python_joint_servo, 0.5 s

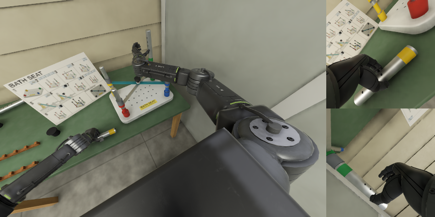R joints 67 28 -74 70 -20 -59 -1, 757 -261 310, 55 -84 1, 84 55 -6, 51, tips 13 7 104, 18 71 106, 3 71 106, -10 71 102, -23 73 91. L joints 45 49 -81 102 19 -53 69, 502 190 18, 0 0 -100, -100 8 0, 26, tips 13 -20 104, 17 -58 105, 4 -58 105, -11 -57 102, -23 -55 92. Torso joints 653. Base. Camera 117 -35 652, 49 -28 -82, -49 -87 0
right.servo_j([1.176, 0.487, -1.293, 1.215, -0.352, -1.033, -0.016])
right.gripper.move(0.051)
right.move_thumb(0.013, 0.007, 0.104)
right.move_index(0.018, 0.071, 0.106)
right.move_middle(0.003, 0.071, 0.106)
right.move_ring(-0.010, 0.071, 0.102)
right.move_little(-0.023, 0.073, 0.091)
left.servo_j([0.789, 0.856, -1.406, 1.785, 0.336, -0.933, 1.204])
left.gripper.move(0.026)
left.move_thumb(0.013, -0.020, 0.104)
left.move_index(0.017, -0.058, 0.105)
left.move_middle(0.004, -0.058, 0.105)
left.move_ring(-0.011, -0.057, 0.102)
left.move_little(-0.023, -0.055, 0.092)
torso.move(0.653)
base.move(0.000, 0.000, 0.000)

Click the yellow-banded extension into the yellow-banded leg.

right.move_thumb(0.012, 0.008, 0.105)
right.move_middle(0.003, 0.072, 0.106)
left.servo_j([0.805, 0.872, -1.397, 1.824, 0.358, -0.962, 1.195])
left.gripper.move(0.010)
left.move_thumb(0.016, -0.049, 0.093)
left.move_index(0.017, -0.040, 0.100)
left.move_middle(0.004, -0.048, 0.102)
left.move_ring(-0.011, -0.051, 0.101)
left.move_little(-0.023, -0.053, 0.092)
